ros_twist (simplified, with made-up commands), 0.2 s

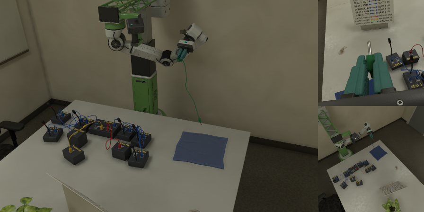R 504 511 612, 86 -14 -50, -16 -99 0, 14. Base. Camera 2148 1024 1314, -80 -32 -51, -35 93 -3

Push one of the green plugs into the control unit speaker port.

twist: {linear: {x: 0.000, y: 0.000, z: 0.000}, angular: {x: 0.00, y: 0.00, z: 0.00}}
gripper: {position: 0.000}
cmd_vel: {linear: {x: 0.000, y: -0.283}, angular: {z: 0.00}}
